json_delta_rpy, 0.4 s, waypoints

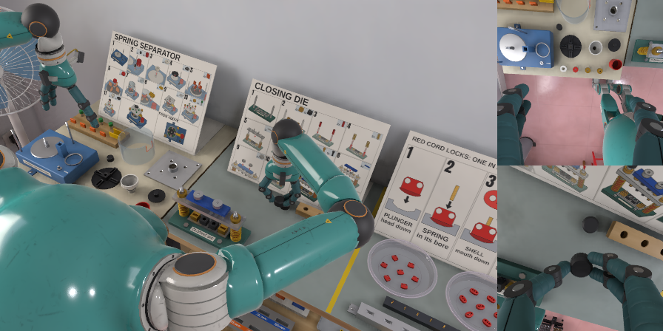R 516 -164 886, 0 0 -100, 42 -91 0, 21, tips 0 -20 145, 12 18 146, -12 19 146. L 309 320 1128, 0 0 -100, 0 -100 0, 126, tips 0 75 145, 12 -74 147, -12 -74 147. Base. Camera -233 -458 1794, 63 33 -70, 49 -87 3

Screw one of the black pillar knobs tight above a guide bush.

{"right": {"position": {"x": -23.6, "y": 40.7, "z": 60.3}, "rotation": {"roll": -0.3, "pitch": -0.1, "yaw": 37.4}, "grip": 0.05, "thumb": {"thumb_x": 0.0, "thumb_y": 8.6, "thumb_z": -2.6}, "index": {"index_x": 0.0, "index_y": -6.2, "index_z": -1.4}, "middle": {"middle_x": 0.0, "middle_y": -6.1, "middle_z": -1.9}}, "left": {"position": {"x": 0.4, "y": 0.0, "z": -0.6}, "rotation": {"roll": 0.1, "pitch": 0.2, "yaw": 0.0}}, "base": {"forward": -0.3, "left": -0.6, "turn_left": 0.0}}
